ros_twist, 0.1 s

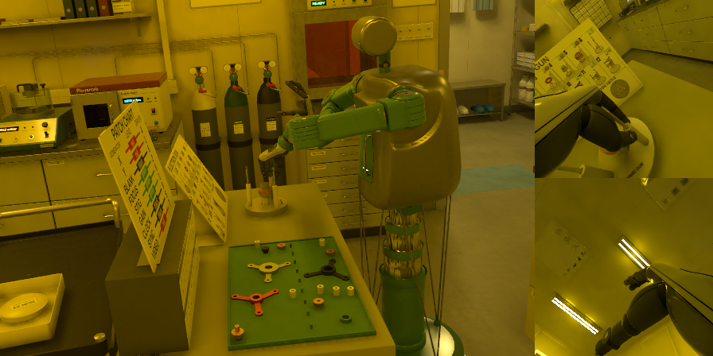R 377 -251 347, 93 0 36, -36 0 93, 96, tips 15 -12 123, 21 106 124, 4 106 125. L 459 -70 100, 2 -13 -99, -100 9 -3, 5, tips 15 -32 124, 16 -60 126, 7 -45 63. Base. Camera 541 1762 702, -4 -95 -31, -99 6 -8

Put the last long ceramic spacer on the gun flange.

right_twist: {linear: {x: 0.000, y: 0.000, z: 0.000}, angular: {x: 0.00, y: 0.00, z: 0.00}}
right_gripper: {position: 0.096}
right_thumb: {thumb_x: 0.000, thumb_y: 0.000, thumb_z: 0.000}
right_index: {index_x: 0.000, index_y: 0.000, index_z: 0.000}
right_middle: {middle_x: 0.000, middle_y: 0.000, middle_z: 0.000}
left_twist: {linear: {x: 0.000, y: 0.000, z: 0.045}, angular: {x: 0.00, y: 0.00, z: 0.00}}
left_gripper: {position: 0.007}
left_thumb: {thumb_x: 0.003, thumb_y: 0.012, thumb_z: 0.001}
left_index: {index_x: 0.000, index_y: -0.012, index_z: 0.001}
left_middle: {middle_x: 0.000, middle_y: 0.000, middle_z: 0.000}
cmd_vel: {linear: {x: 0.000, y: 0.000}, angular: {z: 0.00}}
